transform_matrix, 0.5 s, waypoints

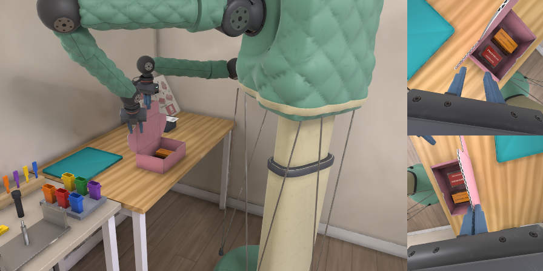R 553 390 290, -1 0 -100, 81 58 -1, 2. L 430 494 226, 34 -20 -92, -41 -91 4, 36. Base. Camera -906 921 798, 79 -47 -39, -50 -87 3
right matrix: -0.583 0.812 -0.013 0.553 0.813 0.583 -0.001 0.390 0.007 -0.011 -1.000 0.290; gripper: 0.002
left matrix: 0.846 -0.414 0.337 0.430 -0.367 -0.909 -0.196 0.494 0.388 0.042 -0.921 0.226; gripper: 0.036
base: 0.000 0.000 0.000

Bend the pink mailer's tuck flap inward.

right matrix: -0.585 0.792 0.177 0.545 0.811 0.570 0.132 0.383 0.004 0.220 -0.975 0.281; gripper: 0.000
left matrix: 0.645 -0.705 0.295 0.438 -0.628 -0.709 -0.322 0.538 0.436 0.022 -0.900 0.241; gripper: 0.028
